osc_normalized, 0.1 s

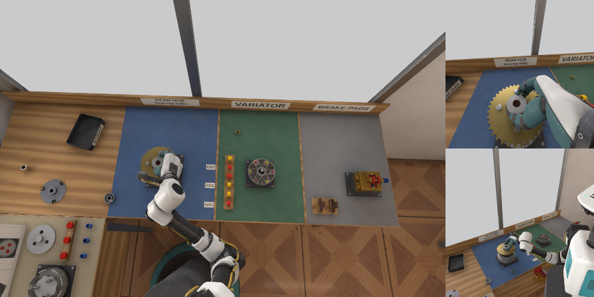R 463 -347 132, 55 24 -80, 39 -92 0, 39, tips 15 19 124, 23 73 125, 6 73 125, -10 43 56, -22 42 51. Base. Camera 112 -332 1074, 23 -23 -95, -70 -72 1

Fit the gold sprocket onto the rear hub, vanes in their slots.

[0.000, 0.000, -0.022, -0.003, 0.004, 0.001, 0.49, 0.000, 0.000, 0.000, 0.000, 0.000, 0.000, 0.000, 0.000, 0.000, 0.000, 0.000, 0.000, 0.000, 0.000, 0.000, 0.000, 0.000, 0.000]
